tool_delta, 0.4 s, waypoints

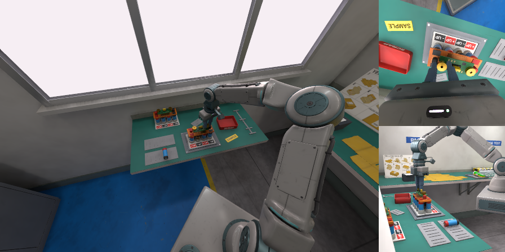R 107 569 492, -1 100 0, -83 -1 -55, 24. Base. Head 32 50. Camera 694, 0 76 65, 100 0 0

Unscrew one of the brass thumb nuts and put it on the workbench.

R499501499500499401494 B500500500
